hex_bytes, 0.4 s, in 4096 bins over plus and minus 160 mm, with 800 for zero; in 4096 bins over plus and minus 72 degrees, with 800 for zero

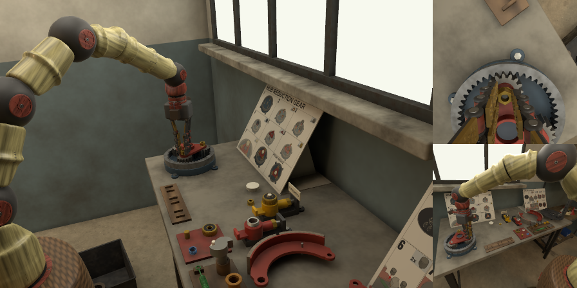R -166 533 1239, 0 100 -1, -96 0 27, 18. Camera 1432, -3 39 92, 100 8 0

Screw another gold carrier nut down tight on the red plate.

8028027F880080181DBFF
